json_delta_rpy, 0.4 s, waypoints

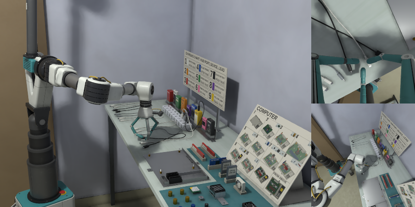R 404 -470 4, 0 0 -100, -99 -12 0, 23, tips 0 -18 167, 15 9 167, -16 9 167. Base. Camera -619 -1906 796, 57 76 -31, 80 -60 1

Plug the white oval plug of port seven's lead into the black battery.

{"arm": {"position": {"x": 2.9, "y": -7.7, "z": -23.7}, "rotation": {"roll": -0.2, "pitch": -0.3, "yaw": 0.3}, "thumb": {"thumb_x": 0.0, "thumb_y": -0.7, "thumb_z": 0.5}, "index": {"index_x": 0.6, "index_y": 0.7, "index_z": 0.4}, "middle": {"middle_x": 0.2, "middle_y": 0.1, "middle_z": -0.1}}, "base": {"forward": -0.1, "left": 0.0, "turn_left": 0.0}}
